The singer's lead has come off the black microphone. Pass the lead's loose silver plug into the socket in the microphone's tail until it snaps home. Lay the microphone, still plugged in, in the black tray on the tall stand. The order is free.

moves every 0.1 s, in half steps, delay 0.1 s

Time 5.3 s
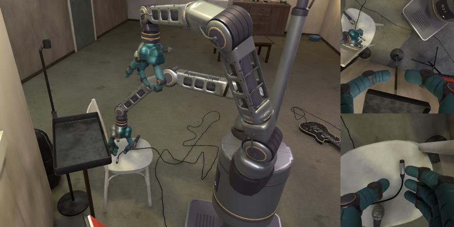C531 R419809631492600500400492502038t500465732i537531734m500531734r463531734e506647606 L478640544499600501562501421031t500532708i537335706m500472710r463335706e546545454

R500494498
hold
R502492498 L501496496
R502490498 L503494495
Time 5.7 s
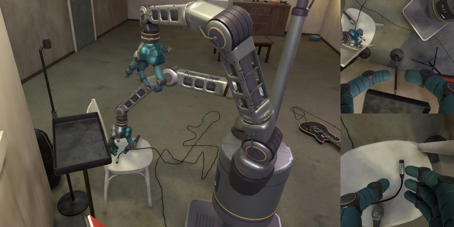C531 R418809630491600500400491502038t500465732i537531734m500531734r463531734e506647606 L478640544499600501562501421031t500532708i537335706m500472710r463335706e546545454

hold
L503494495
hold
hold
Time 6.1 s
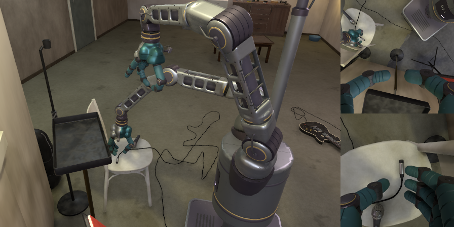C531 R418808630491600500400491502038t500465732i537531734m500531734r463531734e506646606 L478639543499600501562501421031t500532708i537335706m500472710r463335706e546544453

hold
R497502496500498500500
R493510495
R486524490502494500500
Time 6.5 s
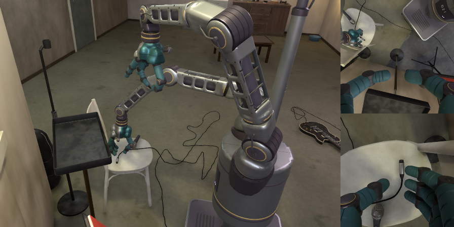C531 R418809630491600500400491501038t500465732i537531734m500531734r463531734e506649605 L478639543499600501562501421031t500532708i537335706m500472710r463335706e546544453

R482534487502492500500
R480538485502492502500
R482536491500494502500
R489530494
